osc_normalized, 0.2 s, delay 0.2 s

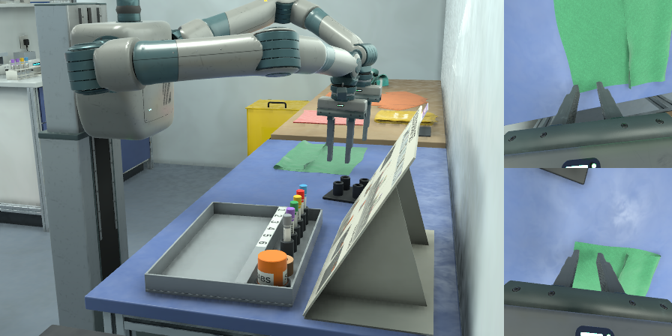R 598 149 44, -4 0 -100, -100 6 4, 38. L 616 439 43, -4 0 -100, -100 6 4, 38. Base. Camera 816 -1477 472, -27 92 -27, 96 27 -1

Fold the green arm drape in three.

[0.009, -0.001, -0.068, 0.000, 0.000, 0.000, 0.40, 0.010, 0.001, -0.066, 0.000, 0.000, 0.000, 0.40, 0.000, 0.000, 0.000]
